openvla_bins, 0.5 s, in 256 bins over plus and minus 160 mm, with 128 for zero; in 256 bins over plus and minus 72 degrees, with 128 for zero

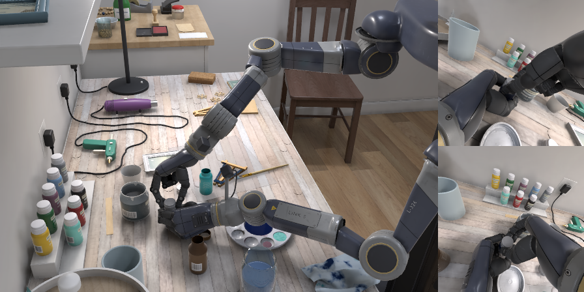R -122 139 1088, -4 98 21, -100 -6 5, 22, tips 22 26 124, 23 65 126, 6 61 123, -10 42 56, -22 42 51. L -137 168 1119, -67 1 74, 71 -28 65, 0, tips 19 -37 121, 22 -55 123, 8 -51 122, -10 -44 55, -22 -42 51. Camera 768, 2 -85 -53

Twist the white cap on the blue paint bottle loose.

127 128 128 128 107 115 19 125 127 129 128 129 129 128 130 129 128 128 128 128 128 128 128 128 128 128 128 128 0 130 119 119 128 129 126 128 131 125 128 128 128 128 128 128
